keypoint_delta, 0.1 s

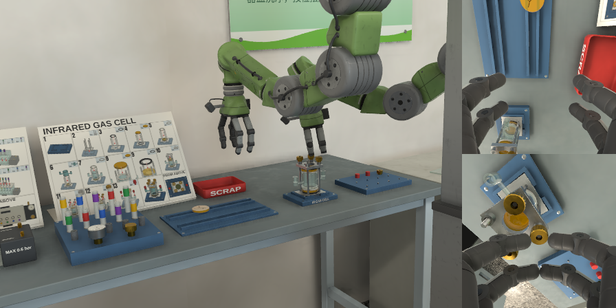R 244 337 1468, 14 99 -1, 9 0 100, 16, tips 19 -15 131, 18 17 131, -18 8 130, -18 -8 130. L 0 288 1420, 0 100 0, -45 0 89, 74, tips 19 45 146, 18 -45 147, -18 -45 146, -18 45 146. Base. Camera 467, -1 21 98, 100 5 0

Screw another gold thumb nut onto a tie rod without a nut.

R507487503505500493497500515t500493500i500507500m500511500r500489500 L500500500498500504502500495t500500500i500500500m500500500r500501500 B500500500
